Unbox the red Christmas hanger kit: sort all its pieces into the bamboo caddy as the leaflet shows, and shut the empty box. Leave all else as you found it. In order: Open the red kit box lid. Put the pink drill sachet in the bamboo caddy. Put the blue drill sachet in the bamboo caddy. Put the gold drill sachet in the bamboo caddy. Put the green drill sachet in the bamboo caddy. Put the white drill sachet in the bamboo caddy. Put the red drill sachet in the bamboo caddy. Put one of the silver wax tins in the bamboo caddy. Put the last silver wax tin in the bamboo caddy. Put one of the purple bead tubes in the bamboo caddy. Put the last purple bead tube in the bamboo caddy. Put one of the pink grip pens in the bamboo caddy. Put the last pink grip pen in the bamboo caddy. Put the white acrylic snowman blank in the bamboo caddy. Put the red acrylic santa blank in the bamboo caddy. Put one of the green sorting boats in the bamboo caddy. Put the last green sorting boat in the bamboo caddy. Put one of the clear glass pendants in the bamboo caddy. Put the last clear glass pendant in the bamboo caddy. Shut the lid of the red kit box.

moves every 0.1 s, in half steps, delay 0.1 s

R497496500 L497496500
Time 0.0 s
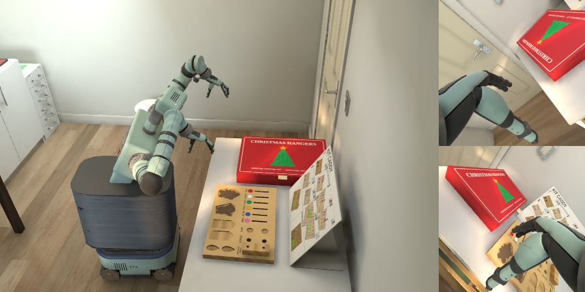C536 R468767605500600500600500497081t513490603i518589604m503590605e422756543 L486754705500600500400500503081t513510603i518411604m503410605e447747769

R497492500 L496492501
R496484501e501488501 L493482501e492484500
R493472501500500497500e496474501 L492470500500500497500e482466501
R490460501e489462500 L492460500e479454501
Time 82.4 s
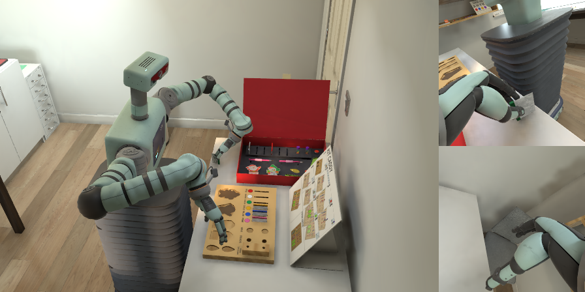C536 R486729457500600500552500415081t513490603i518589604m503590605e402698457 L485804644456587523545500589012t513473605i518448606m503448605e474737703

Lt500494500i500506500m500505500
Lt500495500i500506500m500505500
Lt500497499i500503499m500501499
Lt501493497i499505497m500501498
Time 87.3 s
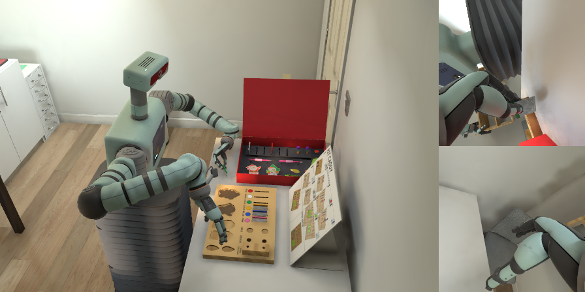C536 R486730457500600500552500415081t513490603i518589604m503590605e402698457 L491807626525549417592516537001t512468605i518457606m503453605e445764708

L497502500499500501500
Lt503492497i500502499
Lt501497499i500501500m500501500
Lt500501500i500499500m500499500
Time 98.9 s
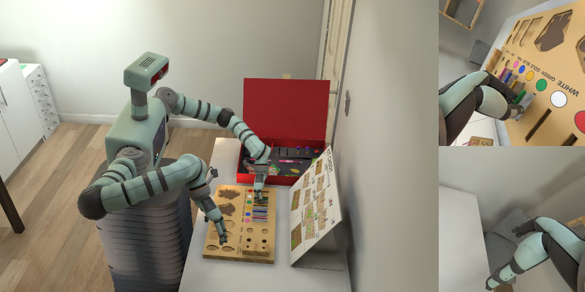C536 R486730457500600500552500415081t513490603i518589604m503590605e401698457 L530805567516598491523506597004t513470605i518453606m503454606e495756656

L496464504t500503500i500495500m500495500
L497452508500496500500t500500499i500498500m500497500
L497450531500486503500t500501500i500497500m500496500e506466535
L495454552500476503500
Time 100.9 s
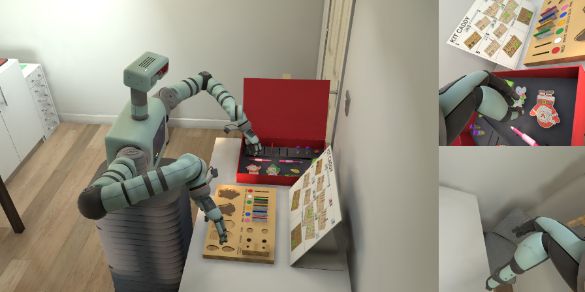C536 R486730457500600500552500415081t513490603i518589604m503590605e402698457 L527789631506600503425503566013t513474605i518448605m503448606e470733707

L495500572497466503500
L495502572497464503500
L495504572499464501500
L496504571499466501500
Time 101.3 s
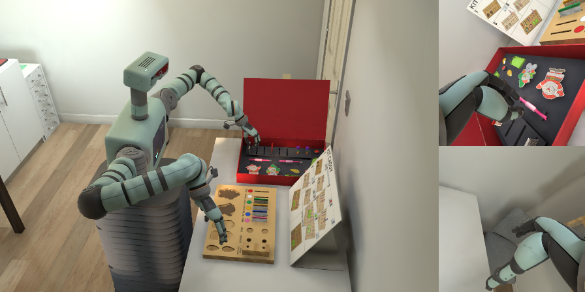C536 R486730457500600500552500415081t513490603i518589604m503590605e402698457 L526790647503600501410502543013t513474605i518448605m503448606e461727713

L493506571497466503500
L493510568497466503500
L496518551499474501500
L498524532500484500500
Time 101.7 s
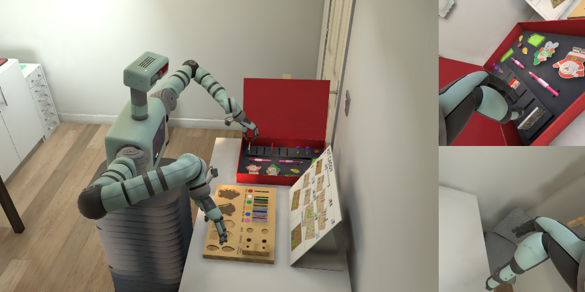C536 R486729457500600500552500415081t513490603i518589604m503590605e402698457 L525792661501600500402501521013t513474605i518448605m503448606e454721716

L498516516
L499504504
hold
hold
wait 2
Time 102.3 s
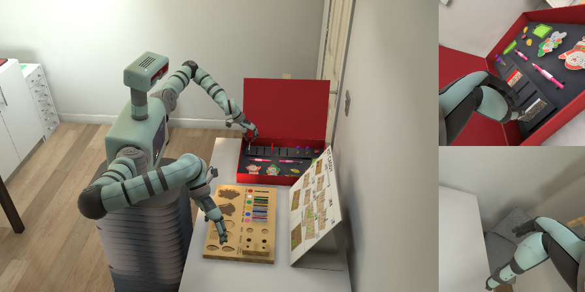C536 R486729457500600500552500415081t513490603i518589604m503590605e402698457 L525796665501600500401501514013t513474605i518448605m503448606e453722716

L499498499
L497498497
hold
hold
hold
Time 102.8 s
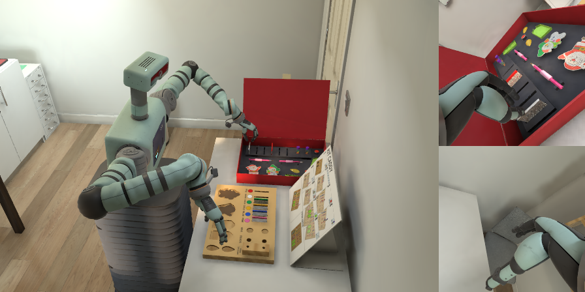C536 R486730457500600500552500415081t513490603i518589604m503590605e402698457 L525796665501600500401501514013t513474605i518448605m503448606e453722716

L497518500500500503500
L496538501500498503500
L497544500
L497540500
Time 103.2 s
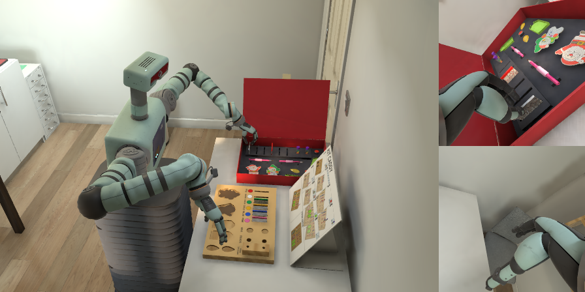C536 R486730457500600500552500415081t513490603i518589604m503590605e402698457 L525802665499600500401499513013t513474605i518448605m503448606e454725716

L497522500
L497506500
hold
Lt500497500i500502500m501504499
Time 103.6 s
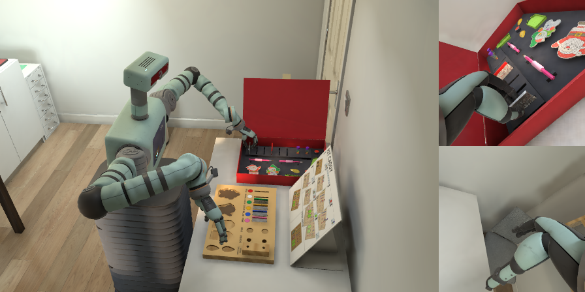C536 R486729457500600500552500415081t513490603i518589604m503590605e402698457 L525806665499600500401500513013t513474605i518448605m503448606e454730716

Lt500495500i500504500m501506499
Lt500495500m500506500
Lt500495500i500504500m500505500
Lt500495500i500504500m500505500
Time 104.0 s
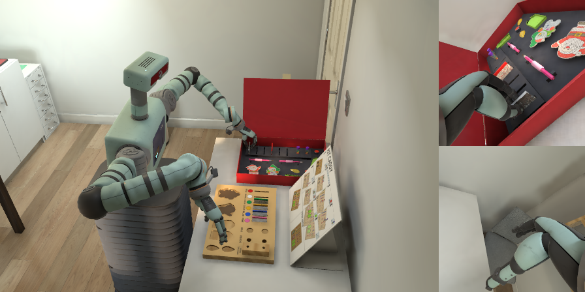C536 R486730457500600500552500415081t513490603i518589604m503590605e402698457 L525806665499600500401500513004t513469605i518452605m503453605e454730716

Lt500499500i500504500m500501500
Li500505500
Lt500495498i500501499m500503498
Lt501489497i499503498m500504498
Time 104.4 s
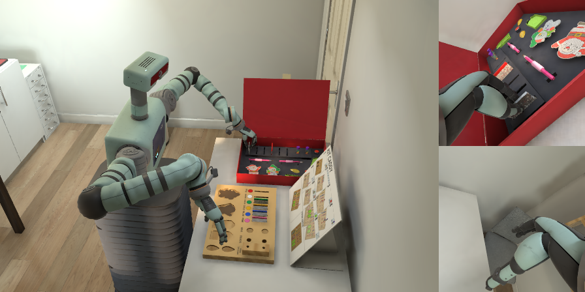C536 R486730457500600500552500415081t513490603i518589604m503590605e402698457 L525806665500600500401500513002t513469605i518455606m503454606e454730716

Lt501488496i499503498
hold
Lt501491497i500505498m500504498
hold
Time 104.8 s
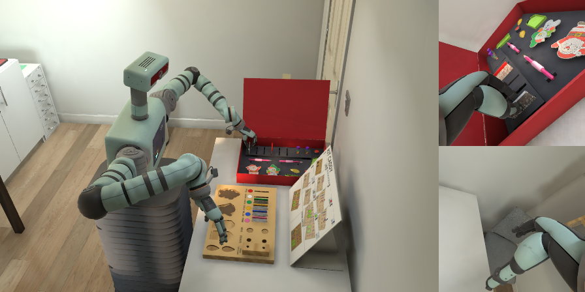C536 R486730457500600500552500415081t513490603i518589604m503590605e402698457 L525806665500600500401500513000t513467605i517454605m503454606e454730716

Lm501505498
hold
L497492500
L497472500
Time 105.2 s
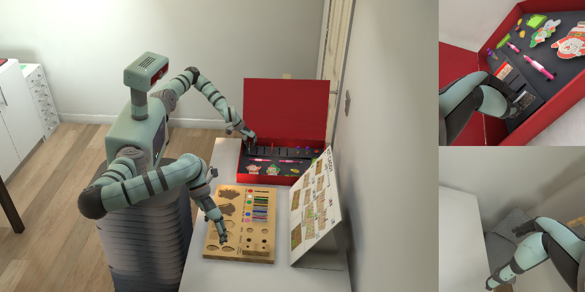C536 R486729457500600500552500415081t513490603i518589604m503590605e402698457 L525806665499600500401500513000t513467605i518454605m504454606e454730716

L499448499
L499424493500504500500
L500410483500510500500
L502418462500520500500
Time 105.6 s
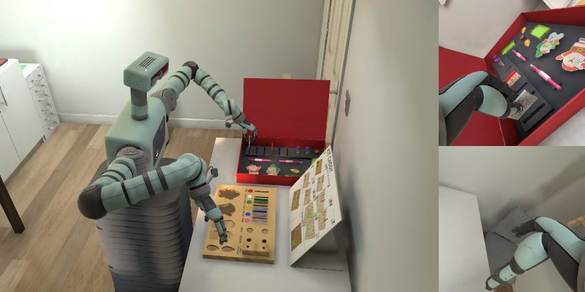C536 R486729458500600500552500415081t513490603i518589604m503590605e402698457 L525796664500600500401500514000t513467605i518454605m504455606e453723716

L502436442500530500500
L504454432500536500500
L505466431500536500500
L504474429499536499500
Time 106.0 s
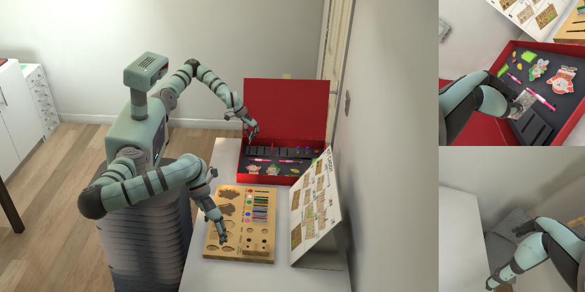C536 R486730457500600500552500415081t513490603i518589604m503590605e402698457 L526781650500600500407500538000t513467605i518454605m504455606e456719715

L504482429499536499500
L504486429500536500500
L504488429500536500500
L504492429499536499500
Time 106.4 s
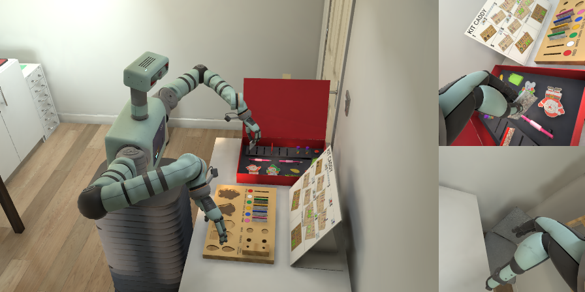C536 R486729457500600500552500415081t513490603i518589604m503590605e402698457 L527777634500600501422500562000t513467605i518454605m504455606e466725710

L504494429497536500500
L505498431497536500500
L505500431499536499500
L504502429499536499500
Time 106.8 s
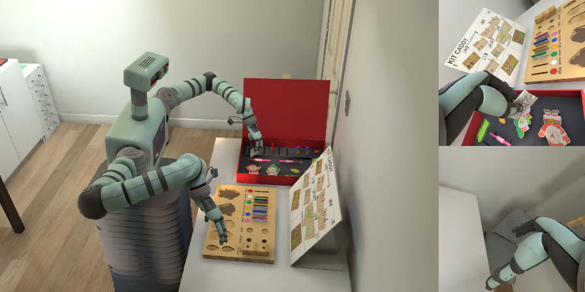C536 R486730457500600500552500415081t513490603i518589604m503590605e402698457 L529777618500600500442500582000t513467605i518454605m504455606e477732702

L503506431500536500500
L504510432500536500500
L505512431499536499500
L504516429499536499500
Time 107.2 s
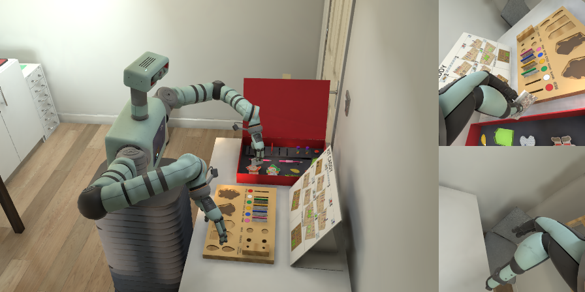C536 R486730457500600500552500415081t513490603i518589604m503590605e402698457 L530779604500600500464500593000t513467605i518454605m504455606e487738690

L503520431500536497500
L500526434499534493500
L498532435499534490500
L497540439499532484500
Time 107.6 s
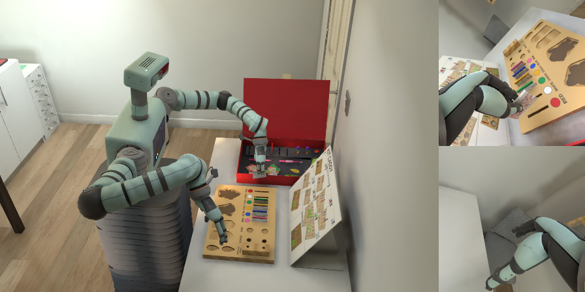C536 R486730457500600500552500415081t513490603i518589604m503590605e401698457 L531785587503600499495501600000t513467605i518454605m504455606e494744675

L495546446499528484500
L495548466499518490500
L497544486499508493500
L497526497
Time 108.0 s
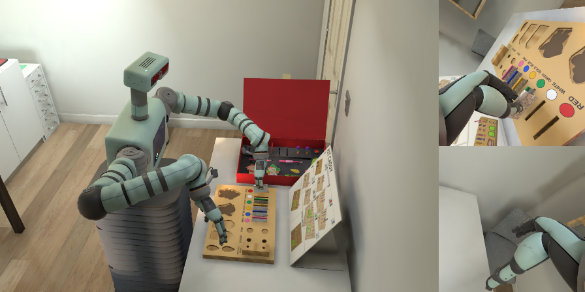C536 R486730457500600500552500415081t513490603i518589604m503590605e401698457 L531795576511599498512501599000t513467605i518454605m504455606e496752664

hold
L499498504500500500500
hold
hold
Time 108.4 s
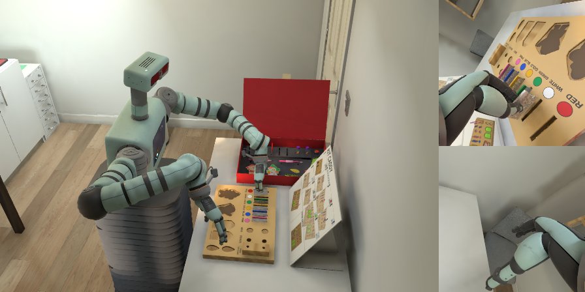C536 R486730457500600500552500415081t513490603i518589604m503590605e401698457 L531799576512599497513501599000t513467605i518454605m504455606e495754663

L499496501
hold
L499496504
hold
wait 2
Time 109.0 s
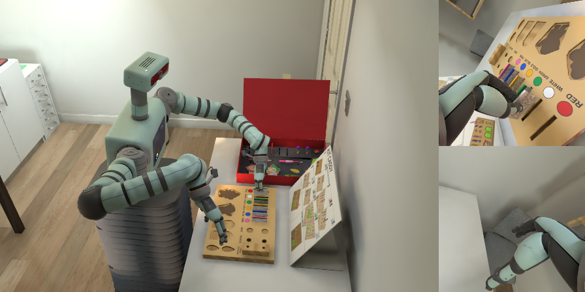C536 R486730457500600500552500415081t513490603i518589604m503590605e401698457 L531798576512599497513501599000t513467605i518454605m504455606e495754663

L499500504497504494500
L499504504496508490500
L497508503499506493500
L499510501499502499500
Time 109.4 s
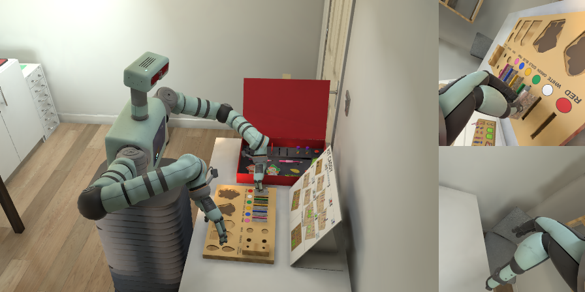C536 R486730457500600500552500415081t513490603i518589604m503590605e401698457 L531799576516599496516502599000t513467605i518454605m504455606e494755664

L501512501501500507500
L501512501503500514500
L503516500501500516500
L506518500501500513500
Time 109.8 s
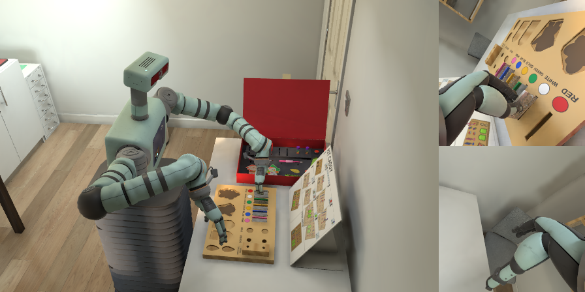C536 R486730457500600500552500415081t513490603i518589604m503590605e401698457 L531803576509599496517502598000t513467605i518454605m504455606e494756662

L504510501501500507500
hold
hold
Lt500494498i499504499m500503499
L497494503t500498500i500501500m500501500
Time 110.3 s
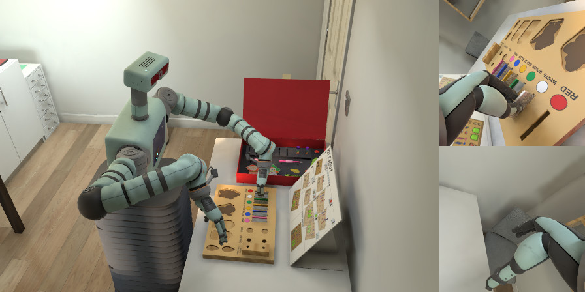C536 R486730457500600500552500415081t513490603i518589604m503590605e401698457 L532805576505600497517502598000t513467605i518454605m504455606e494757659

Lt500501500i500499500m500499500
L499492501t500501500
L499486501t500501500i500498500m500498500
L497478503t500502500i500497500m500497500
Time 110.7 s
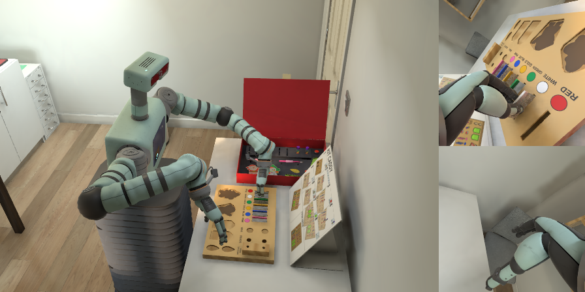C536 R486730457500600500552500415081t513490603i518589604m503590605e401698457 L532805576505600497517502598003t513469605i518453605m504453606e495757659

L499464504t500504500i500496500m500496500
L500450508500496500500t500501500i500499500m500498500
L505448531499484501500t500503499i500498500m500497499
L509454552499474501500
